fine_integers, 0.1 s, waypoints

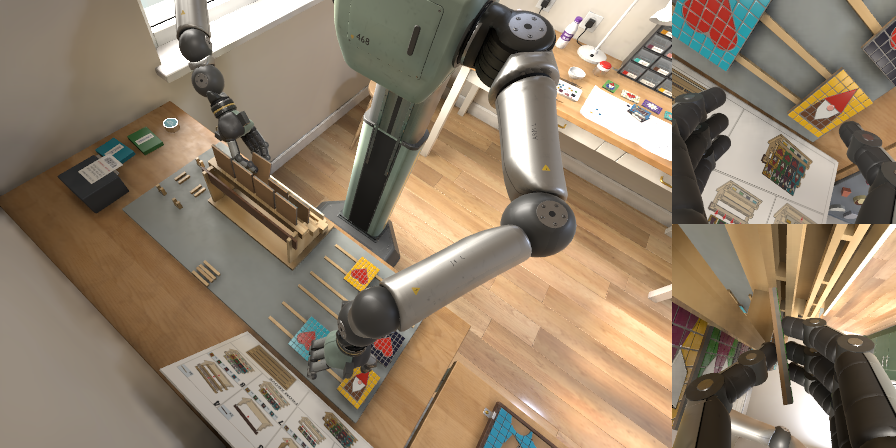R 400 -162 1036, 16 77 -62, -96 -3 -28, 1, tips 0 -12 144, 23 6 146, 0 6 146, -23 6 146. L 647 312 959, 16 7 -98, -55 83 -3, 95, tips 0 58 145, 23 -55 147, 0 -55 147, -23 -55 147. Base. Camera 776 296 1742, -45 -23 -86, -60 79 11
39985,-16217,103622,-17489,14810,5319,88,0,-1244,14381,2303,594,14573,0,614,14583,-2303,626,14612,64675,31242,95934,-8623,28336,343,9522,0,5765,14477,2303,-5527,14659,0,-5527,14654,-2303,-5525,14667,0,0,0

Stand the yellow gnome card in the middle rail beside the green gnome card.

39986,-16192,103657,-17485,14807,5322,0,0,1171,13024,2303,-803,13877,0,-784,13909,-2303,-794,13942,64588,32270,95037,-10949,27847,215,9619,0,5810,14478,2303,-5565,14644,0,-5565,14640,-2303,-5563,14653,20,-10,-3
